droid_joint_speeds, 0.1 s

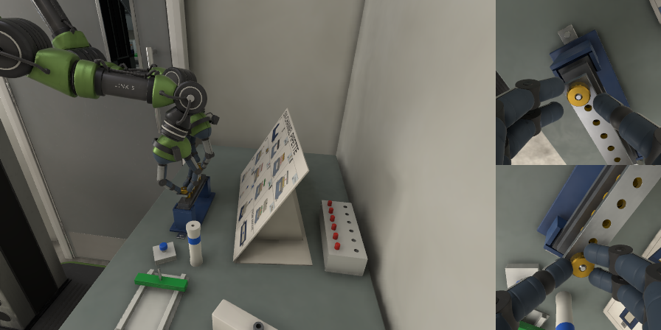R joints -17 43 36 -13 -109 -23, 634 -65 133, 10 8 -99, 76 63 12, 10, tips 0 -13 144, 12 13 146, -12 15 146. L joints -13 22 72 14 -59 156, 638 71 139, -4 2 -100, 84 -54 -5, 23, tips 0 21 146, 12 -20 146, -12 -19 147. Torso joints 826. Base. Camera 885 -650 533, -12 87 -47, 99 14 2

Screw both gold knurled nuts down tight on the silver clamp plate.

[0.00, 0.00, 0.01, 0.00, 0.00, 0.00, 1.00, 0.000, 0.000, 0.000, 0.000, 0.000, 0.000, 0.000, 0.000, 0.000, 0.01, -0.01, 0.01, -0.01, 0.01, 0.05, 0.81, 0.000, 0.000, 0.000, 0.000, 0.000, 0.000, 0.000, 0.000, 0.000, 0.000, 0.000, 0.000, 0.00]
